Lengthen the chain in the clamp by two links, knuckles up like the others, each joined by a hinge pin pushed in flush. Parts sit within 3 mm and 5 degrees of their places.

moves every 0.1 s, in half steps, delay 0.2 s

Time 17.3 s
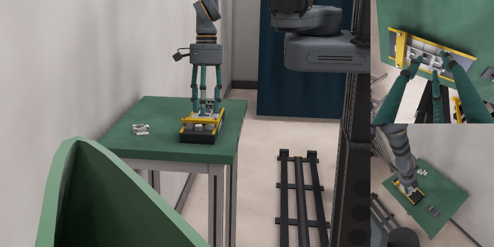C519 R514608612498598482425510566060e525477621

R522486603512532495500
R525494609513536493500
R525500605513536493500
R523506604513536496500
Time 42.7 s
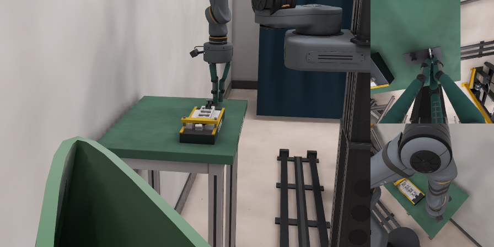C519 R527618672500600500465500594009e532486664

hold
R502498501
R502494501
R500490500
R499484497
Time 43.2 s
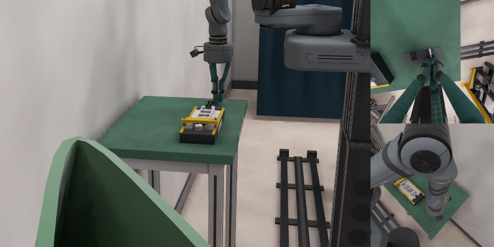C519 R527618672500600500465500594008e532485664

R500472487
R503460472
R508458441
R511464416498498499500
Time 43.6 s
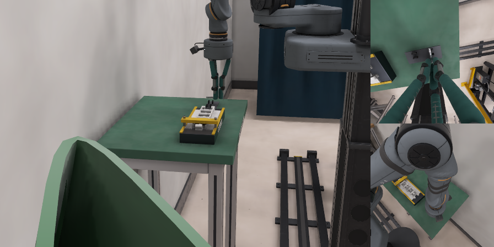C519 R527613670500600500465500594008e532479661

R513476412
R510488427501498498500
R509494433
R508498441498498499500
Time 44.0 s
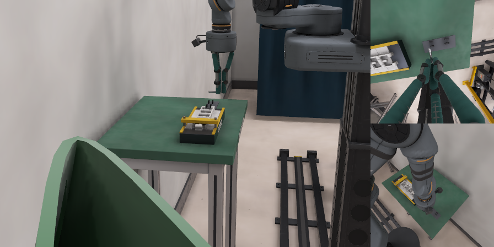C519 R529606653500600500464500593008e535473644

R507500452
R506500458
R506500458
R506500458
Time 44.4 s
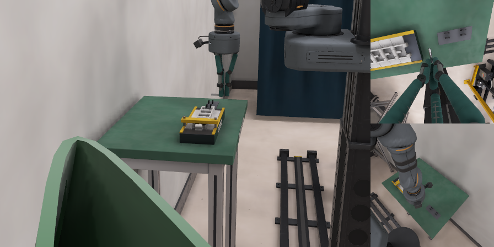C519 R530605641500600500463500593008e537473634

R507502443499498497500
R510508420
R510516415500496500500
R510520429
